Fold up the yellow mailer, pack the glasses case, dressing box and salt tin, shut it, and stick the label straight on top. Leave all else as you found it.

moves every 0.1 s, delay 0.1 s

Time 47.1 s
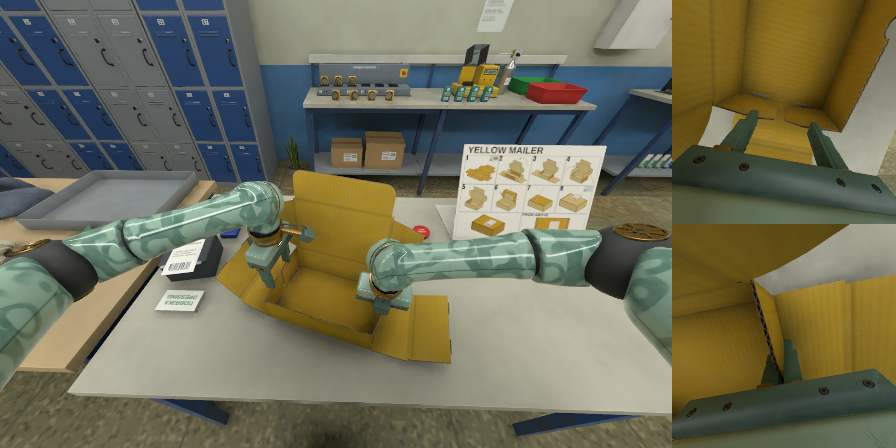C542 R526634318503599512597500476013e590555293 L465617331500600501470501404070e402565296 E505543

hold
R501500501
R501493500
R500483500
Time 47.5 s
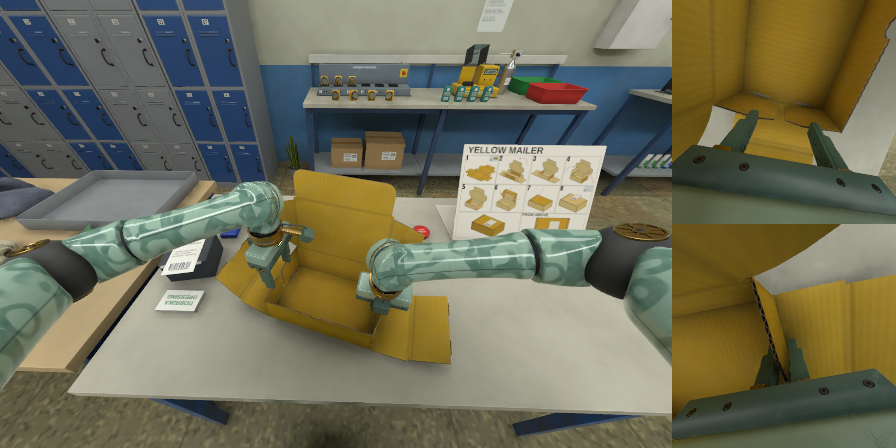C542 R526634317503599513597500476013e590555293 L465617331500600501470501404070e402565295 E505543

R499469501
R500459501
R504454499499501501500
R509456494499501502505
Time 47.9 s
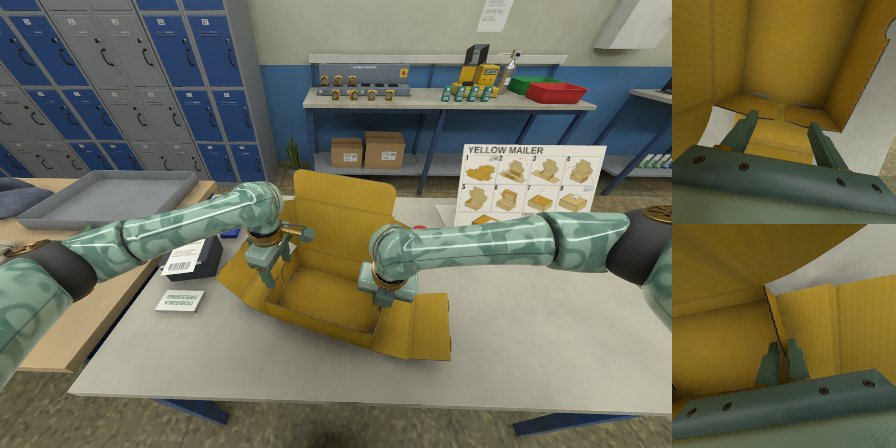C542 R526622317503599513597501476013e592546293 L465617331500600501470501404070e401565295 E505543

R518464487498501504500
R526474480497501507509
R532486475497501508500
R535495472497501508512
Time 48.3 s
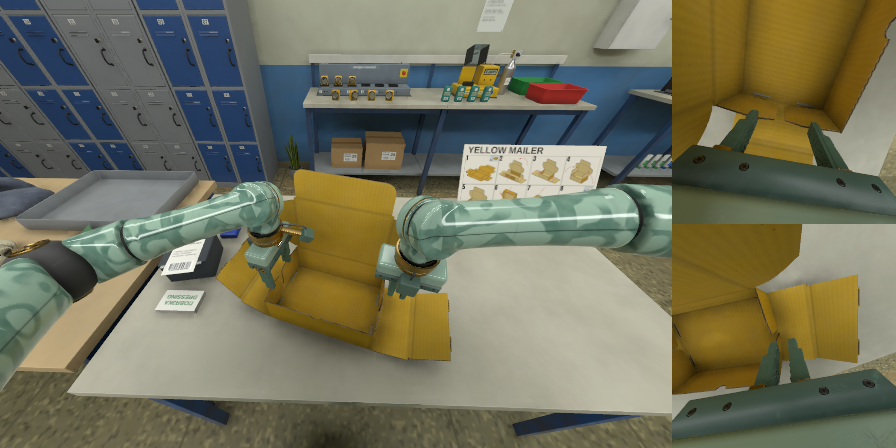C542 R533606311497599511596506474016e604537287 L465617331501600501471502404070e402566295 E505543

R535500471496501508500
R534502472496501509500
R529502477497501507500
R521502483498501505500
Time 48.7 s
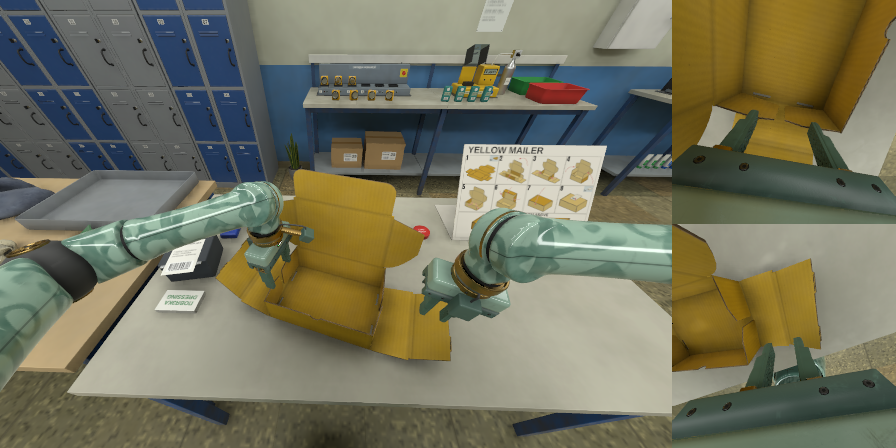C542 R548604299485598508595517472028e623539269 L465617331501600501470502404070e401566295 E505543

R510501492
R503501499499500501503
R500501503499500500500
hold
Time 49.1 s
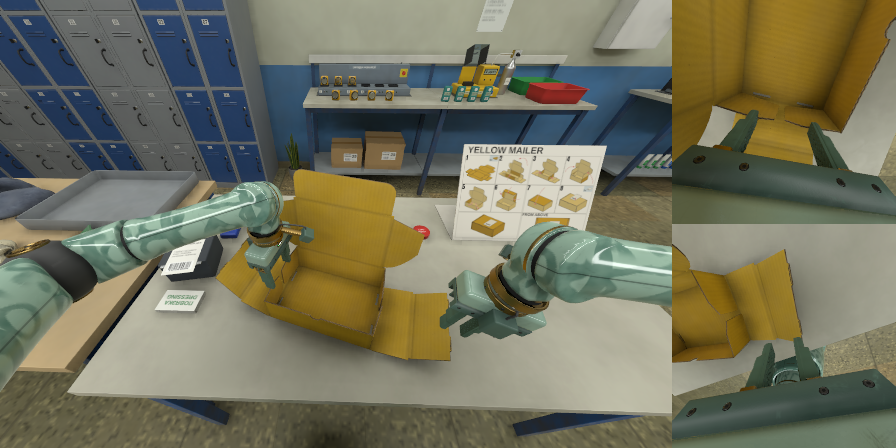C542 R554605294480598507594521472029e629540260 L465617331500600501471502404070e401566295 E505543

R500501502
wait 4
R500501503
R500502504
R500502504
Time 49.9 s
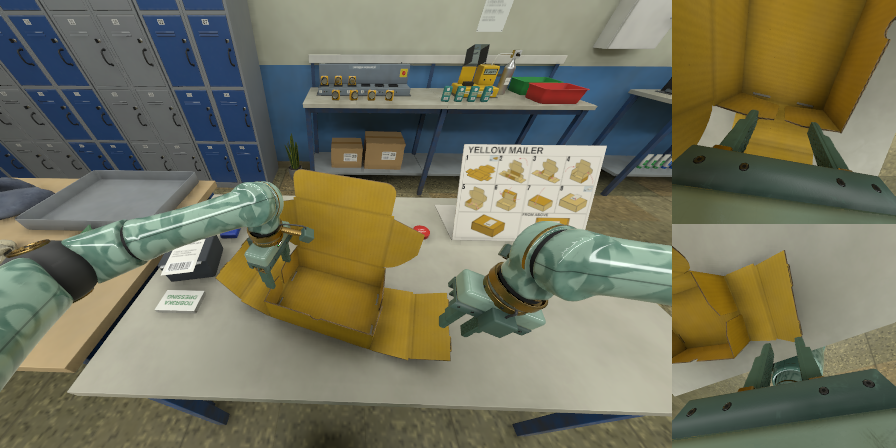C542 R554605294480598506593521471031e629540260 L465617331500600501471502404070e401565295 E505543

hold
hold
R507506499500500501492
R514513496500500502483
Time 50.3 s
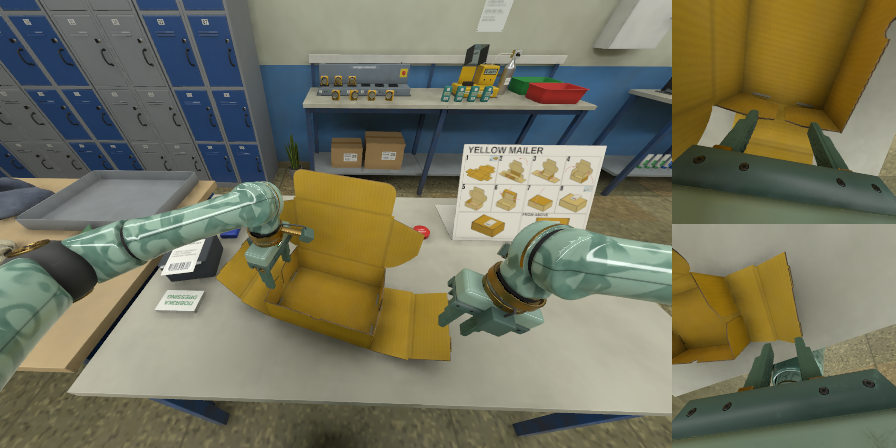C542 R554605295480598506593521471031e629541260 L465617331500600501471501404070e401565295 E505543

R521521494500500503500
R524527493501500504500
R521532491501500507500
R513535491501500509500
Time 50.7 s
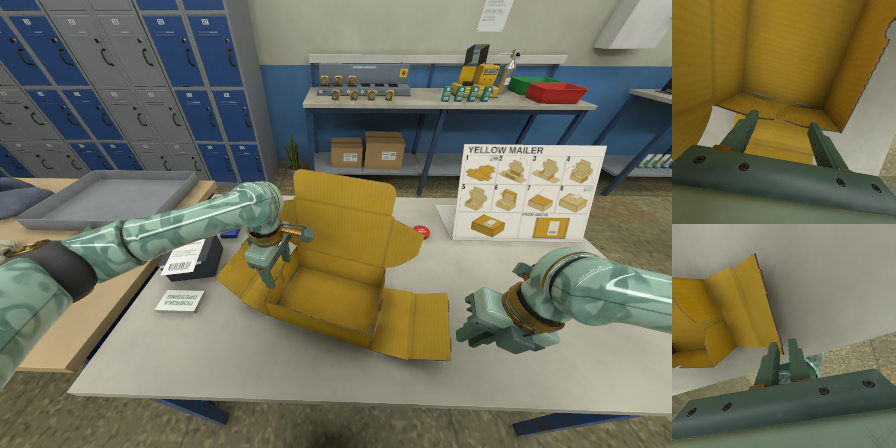C542 R563615291475596507592526472014e634545249 L465617331500600501471502404070e401565295 E505543

R500537496501500508500
R488534501500500507519
R476514505498500505500
R467491507497500502536
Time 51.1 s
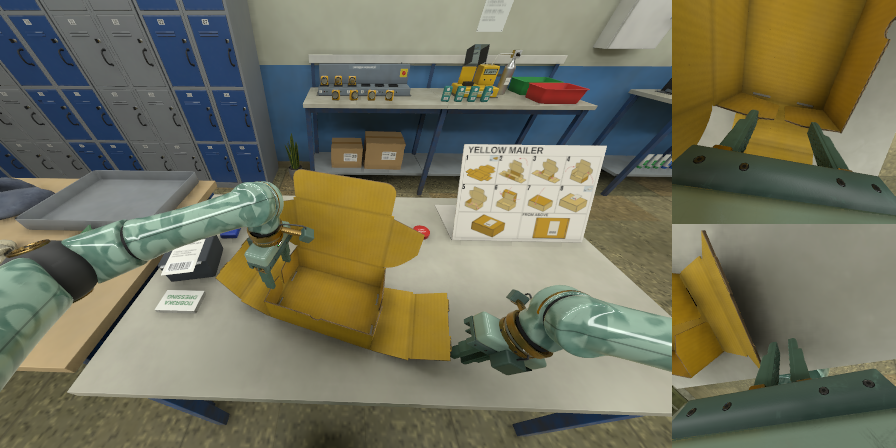C542 R561629289464593507589537472028e635550243 L465617331500600501471501404070e401565295 E505543

R462480508496500501500
R461478509496500501505
R460476510494500501500e480493541
R459475512493500500506e474489546
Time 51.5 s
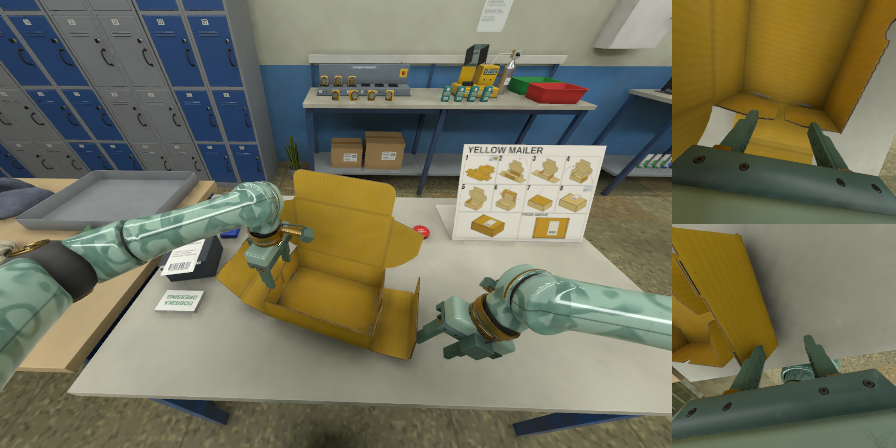C542 R546620292462592503588537470054e630551256 L465617331500600501470501404070e401565295 E505543

R458480513491499497500
R459486514490498494500
R462493513490498491500
R466498513490497490500
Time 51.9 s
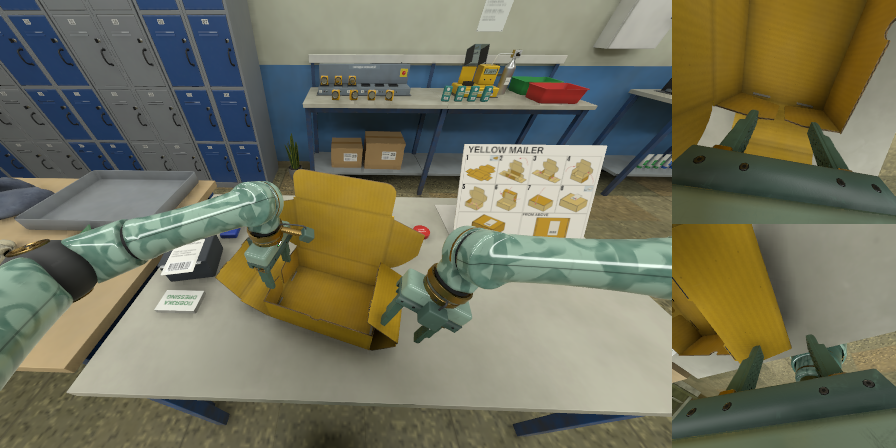C542 R529612297467594490590528467060e617546276 L465617331500600501470501404070e401565295 E505543

R473502511490497491500
R480506508492497492493
R486510507493498494500
R490514506494498495495
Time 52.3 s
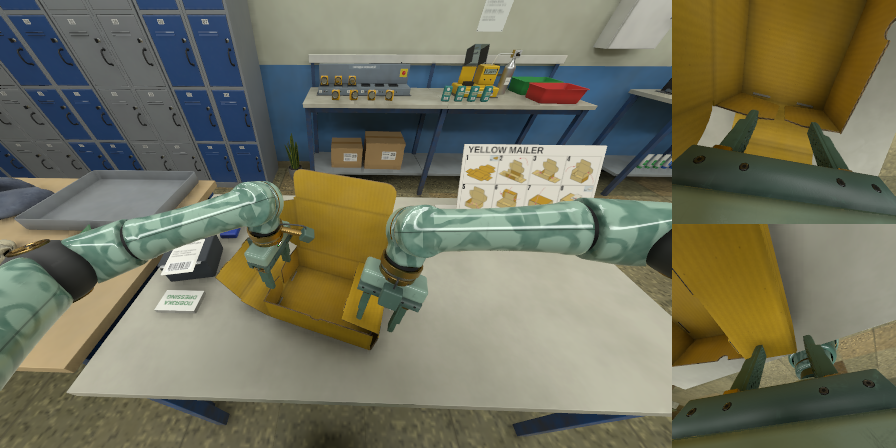C542 R519613300481595477594511468053e598543291 L465617331500600501470501404070e401565295 E505543

R495516504494498496500
R499517503494498496492
R502517502495499496500
R504517501496499497490
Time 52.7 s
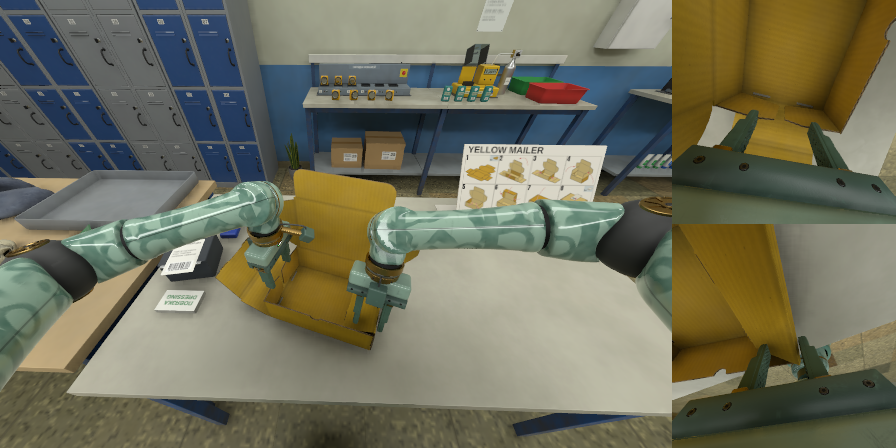C542 R517619301487594468595503470040e589546294 L465617331500600501470501404070e401565295 E505543

R505516501498498496500
R506516500498498496493
R507516500499498496500
R507520500499498495490
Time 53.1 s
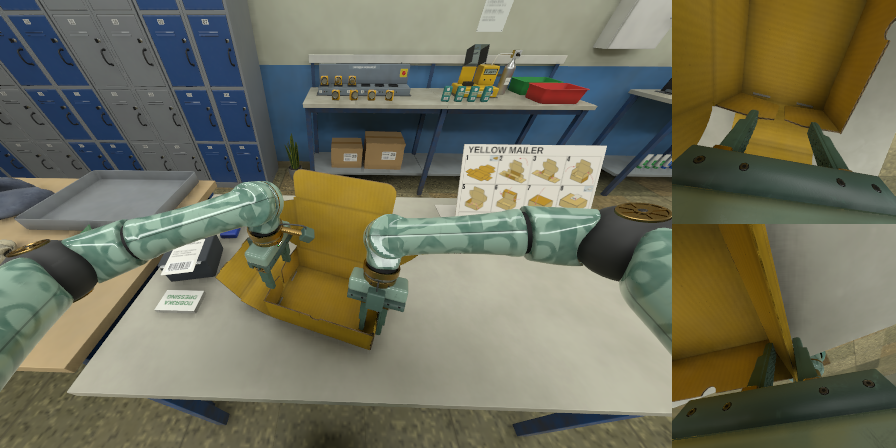C542 R519624301492593464596497472024e587549295 L465617331500600501470501404070e402565296 E505543

R506519500499499495490
R502520500498499496489
R501515500
hold
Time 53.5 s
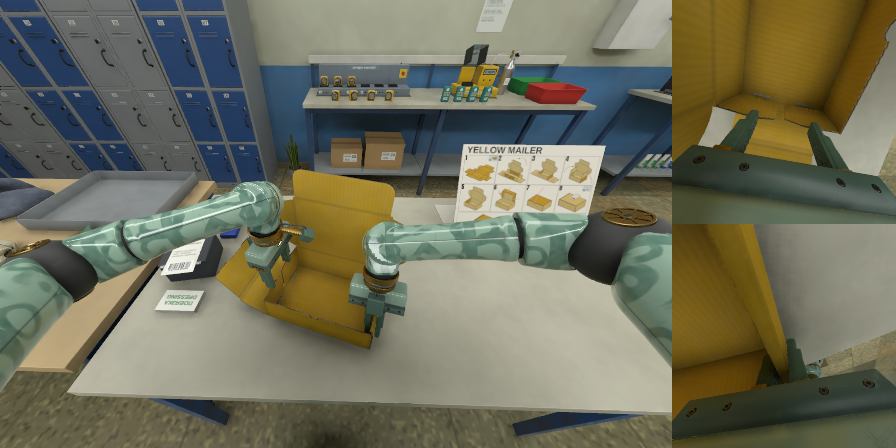C542 R520629301495593465596495473010e585551296 L464617331500600501471501404070e401566296 E505543

hold
hold
hold
R501517500497498495510
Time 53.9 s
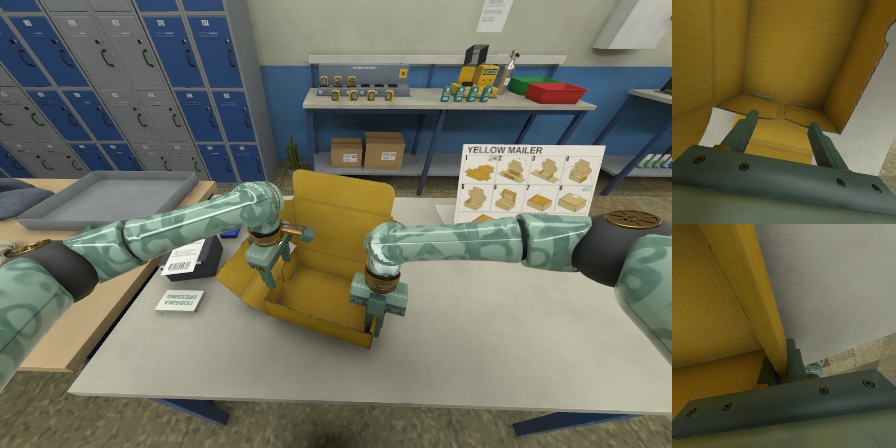C542 R520629301493593465596497472009e586551296 L465617331500600501471501404070e401566296 E505543

R500520500
R499516501498498496500
R500514500
R500514499
